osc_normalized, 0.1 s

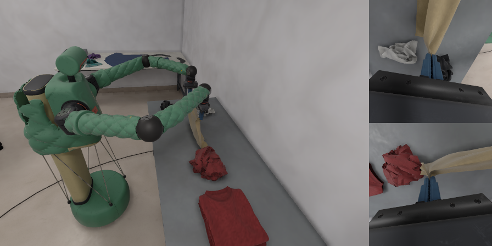R 864 -205 1101, 1 -1 -100, -1 100 -1, 2. L 871 153 1090, 1 0 -100, -100 7 -1, 2. Base. Camera 492 -1208 1814, 20 79 -58, 98 -21 5

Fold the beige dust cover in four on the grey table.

[-0.079, 0.001, -0.076, 0.000, 0.000, 0.000, 1.00, -0.077, 0.000, -0.075, 0.000, 0.000, 0.000, 1.00, 0.000, 0.000, 0.000]
